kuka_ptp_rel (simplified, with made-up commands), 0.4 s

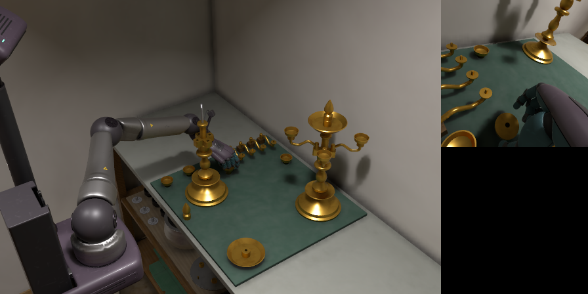R joints -61 82 -61 58 27 50 97, 670 293 59, 24 13 -96, 47 -88 0, 38, tips 15 10 124, 15 83 126, 6 43 74, -10 40 66, -21 39 60. Torso joints 773. Base. Camera -157 -1001 1258, 42 69 -59, 84 -54 -3

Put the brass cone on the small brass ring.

PTP_REL {A1 0.45, A2 0.89, A3 0.16, A4 -1.05, A5 -0.09, A6 0.18, A7 0.58}
GRIP(38.3)
